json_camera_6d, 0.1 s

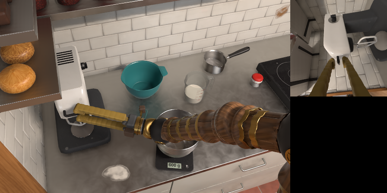R -246 64 978, -97 -20 13, -2 61 79, 35. Camera 1098, 1 -62 -79
{"arm": {"position": [-0.246, 0.064, 0.978], "rotation": [0.237, -0.769, 0.594, -0.018, 0.607, 0.794], "gripper": 0.035}}

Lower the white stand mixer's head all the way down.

{"arm": {"position": [-0.244, 0.064, 0.977], "rotation": [0.237, -0.769, 0.594, -0.018, 0.607, 0.794], "gripper": 0.035}}
